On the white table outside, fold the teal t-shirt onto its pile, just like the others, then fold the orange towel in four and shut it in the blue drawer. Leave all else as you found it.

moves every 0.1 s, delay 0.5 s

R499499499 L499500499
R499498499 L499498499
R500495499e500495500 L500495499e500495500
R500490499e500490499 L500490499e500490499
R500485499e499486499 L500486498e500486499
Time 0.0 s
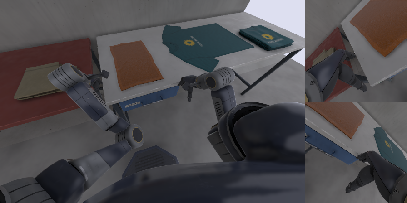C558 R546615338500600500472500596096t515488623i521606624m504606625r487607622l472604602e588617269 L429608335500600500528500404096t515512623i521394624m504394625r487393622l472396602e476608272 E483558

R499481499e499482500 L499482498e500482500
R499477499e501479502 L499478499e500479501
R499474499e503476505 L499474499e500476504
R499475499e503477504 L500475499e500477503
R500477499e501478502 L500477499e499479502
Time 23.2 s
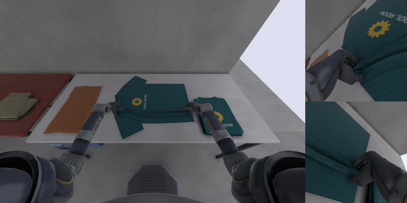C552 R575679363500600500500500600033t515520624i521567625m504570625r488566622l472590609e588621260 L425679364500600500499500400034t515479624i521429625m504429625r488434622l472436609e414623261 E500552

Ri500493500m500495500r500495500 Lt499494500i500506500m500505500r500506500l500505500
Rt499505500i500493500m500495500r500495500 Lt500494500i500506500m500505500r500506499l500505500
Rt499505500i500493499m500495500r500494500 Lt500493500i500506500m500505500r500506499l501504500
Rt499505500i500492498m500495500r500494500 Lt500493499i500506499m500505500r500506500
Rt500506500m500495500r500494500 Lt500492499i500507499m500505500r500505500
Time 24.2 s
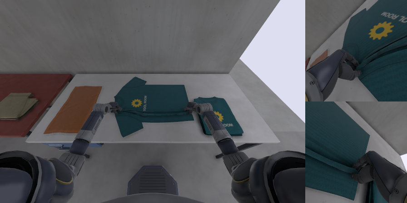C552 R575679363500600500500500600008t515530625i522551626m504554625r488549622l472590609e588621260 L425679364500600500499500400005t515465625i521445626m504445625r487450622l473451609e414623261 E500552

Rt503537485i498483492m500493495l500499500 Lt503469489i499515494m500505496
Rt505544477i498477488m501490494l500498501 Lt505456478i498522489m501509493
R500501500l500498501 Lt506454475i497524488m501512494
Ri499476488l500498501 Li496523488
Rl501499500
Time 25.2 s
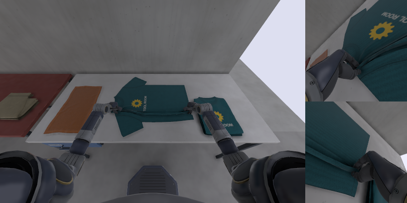C552 R575679364500600500500500600001t516536624i521552626m507552625r488547622l472588610e588621260 L425679364500600500499500400001t516464625i521447626m506448626r487451622l472451609e414623261 E500552

hold
Lm502513493
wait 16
Rl500503499
hold
hold
R500496499 L500497499
R500492499 L499492499
R500489500 L499489499t506455475i497527487e495497500
R500488499 L500488499
R500487498 L500488499
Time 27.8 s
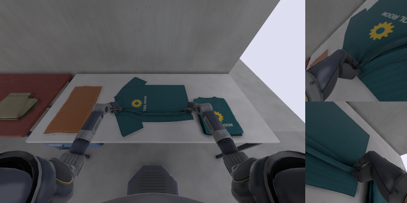C552 R575679364500600500500500600001t516536624i521552626m506552626r488546622l473585610e588621260 L425679364500600500499500400001t515464625i522447626m503448626r487451622l472451609e414623261 E500552

R500487498 L499487499t506454475m502514493
R499483499501500500500e505497500 L498483498502499500500t506454474
R498479498503500500500e505498497 L497479497503499500500
R498477497503500500500 L497477497503500500500
R497477496503500500500 L497477497503500500500
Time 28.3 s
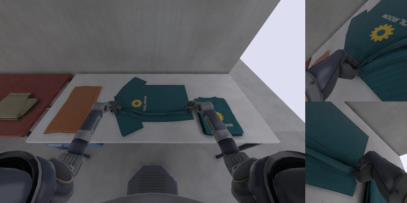C552 R575675363500600500500500600001t516536624i521552626m506552626r488546622l473586610e588621259 L425675364500600500499500400001t515463625i521447626m503448626r487451622l472451609e413622260 E500552

R498477497503500500500 L497478497503500500500
R498478497503500500500 L498478497503500500500
R497477498503500500500 L498478497502500500500
R497477497503500500500 L497477497503500500500
R497477497503500500500 L496477497503500500500e493496498
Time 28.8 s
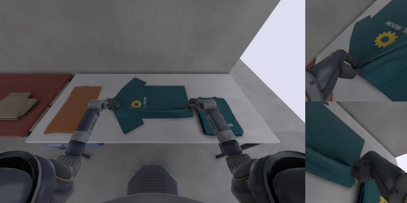C552 R574665363500600503500497600001t516536624i521552626m506552626r488546622l473586610e590620258 L424665363500600504500504400001t516463626i521447627m507448626r487451622l472451609e412622258 E500552

R497478497503500500500 L497477497503500500500
R497477497503500500500 L497477497503500500500
R498479497e506496502 L497479497503500500500
R499487498501500500500e506496502 L498487498
L500495499
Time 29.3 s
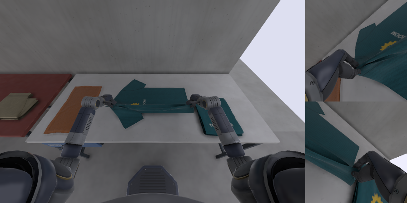C552 R573652362500600510501490600001t516536624i521552626m506552626r488547622l473586610e590621256 L423652362500600510500510400001t516463626i521447627m507448626r487451622l472451609e410621256 E500552

hold
hold
hold
hold
hold
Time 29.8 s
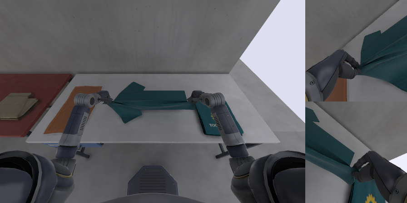C552 R571642361500599514501486599001t516536624i521552626m506552626r488547622l473586610e592620256 L421643362500599514500514401001t516463626i521447627m507448626r487451622l472451609e408621256 E500552

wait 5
R500488495502500500500 L499488495502500500500
R499477492503500500500 L498477492503500500500
R499473490503500500500 L498474490503500500500
R498474490503500500500 L498474490503500500500
R498474491504500500500 L498474491504500500500
R499474492504500500500 L498474491503500500500e492495498
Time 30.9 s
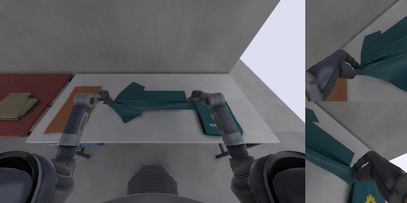C552 R571642361500599514501486599001t516536624i521552626m506552626r488547622l473587610e592620256 L422642361500599514500514401001t516463626i521447627m507448626r487451622l472451609e408620256 E500552

R499475491503500500500 L498474491503500500500e491494499
R499475491503500500500e509494502 L498475491503500500500e493495500
R499474491503500500500 L498475491503500500500e493496501
R499474491503500500500 L498474491504500500500e493495501
R498474491503499500500 L498474491504500500500
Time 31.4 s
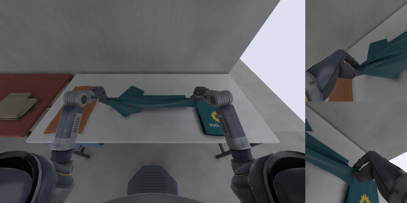C552 R570628357500598521501479598001t516536624i521552626m506552626r488547622l473587610e593620255 L421628357500598521500521402001t516463625i521447627m507448626r487451622l472451609e407620254 E500552

R498474491503499500500 L498474491503500500500
R499474491503500500500 L498474491503500500500
R499475491503500501500 L498474491503500500500
R499475491504500500500 L498475491503500500500
R498474491504500500500 L498474491503500500500
